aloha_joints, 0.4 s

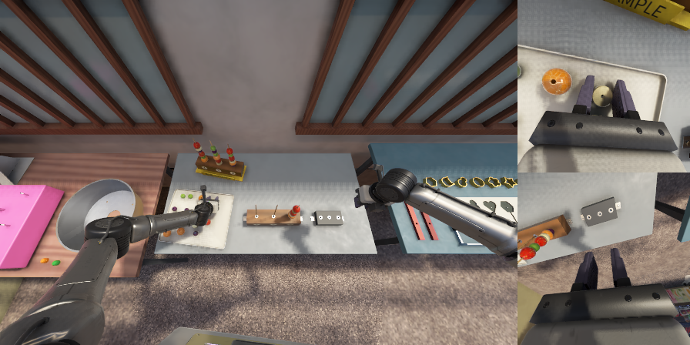R joints 69 66 -94 111 73 -71 48, 436 -355 318, 0 0 -100, 0 -100 0, 24. L joints 36 37 -97 72 -12 -36 -74, 468 280 27, 63 1 -78, 1 -100 0, 31. Torso joints 553. Base. Head 6 64. Camera 221 6 941, 43 4 -90, 10 -99 0
[0.628, 0.653, -1.694, 1.261, -0.210, -0.636, -1.290, 0.33, 1.204, 1.146, -1.646, 1.933, 1.272, -1.247, 0.841, 0.26, 0.553, 0.000, 0.000, 0.000, 0.101, 1.122]

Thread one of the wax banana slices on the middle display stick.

[0.693, 0.748, -1.712, 1.502, -0.116, -0.768, -1.371, 0.28, 1.205, 1.147, -1.646, 1.933, 1.272, -1.247, 0.841, 0.26, 0.553, 0.000, 0.000, 0.000, 0.102, 1.122]
